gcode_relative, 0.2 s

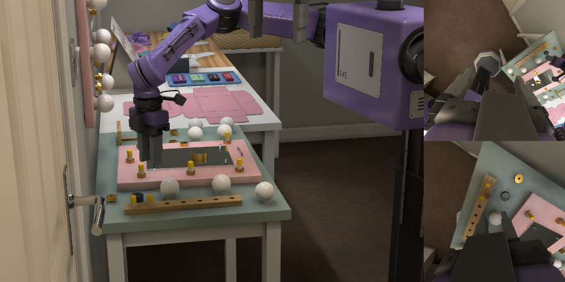R 602 -144 120, 0 0 -100, 43 -90 1, 31. L 420 180 453, 0 0 -100, 46 -89 0, 94. Base. Camera 968 1364 662, -31 -90 -31, -94 33 -2

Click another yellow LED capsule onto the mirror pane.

T1 G91 G1 X7.5 Y16.1 Z-26.5
